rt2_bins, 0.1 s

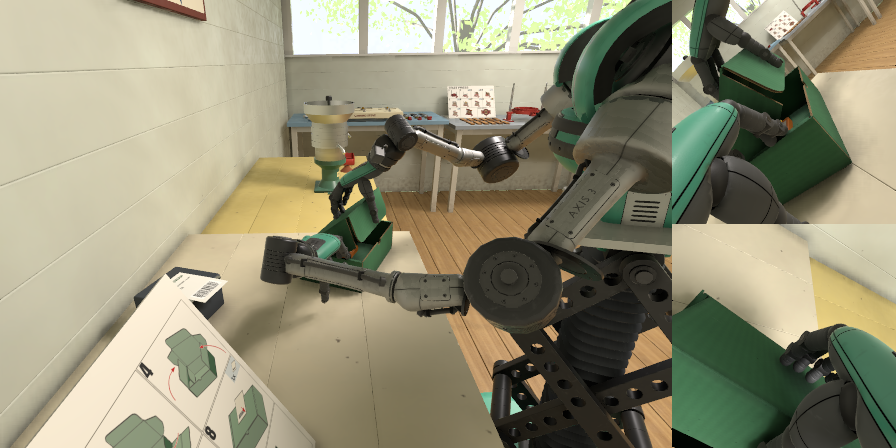R 498 4 130, -3 0 -100, 100 1 -3, 84, tips 16 -5 125, 22 93 126, 4 96 125, -12 91 122, -27 92 108. L 476 170 65, 3 -47 -88, -1 88 -47, 93, tips 16 10 124, 23 -100 126, 7 -97 126, -10 -40 66, -22 -39 60. Base. Camera 184 785 470, 39 -83 -40, -91 -42 -1

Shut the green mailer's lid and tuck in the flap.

0 128 127 127 128 128 128 70 128 128 128 128 128 128 128 128 128 128 128 128 128 128 128 127 130 121 134 131 128 10 128 128 128 129 127 128 127 127 129 128 128 128 128 128 128 128 128 128
